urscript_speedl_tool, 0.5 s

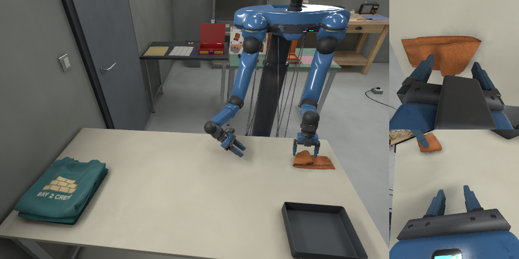R 244 851 873, 78 53 -33, -39 0 -92, 45. L 586 852 846, 8 98 -16, -94 13 30, 94. Base. Camera 907, -2 62 79, 100 3 0

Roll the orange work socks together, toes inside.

speedl(in_tool([0.000, 0.000, 0.000, 0.00, 0.00, 0.00]), a=5) # right
rq_move(132) # right
speedl(in_tool([-0.006, 0.007, 0.054, -0.01, 0.00, -0.02]), a=5) # left
rq_move(0) # left
set_base([0.000, 0.000, 0.000])
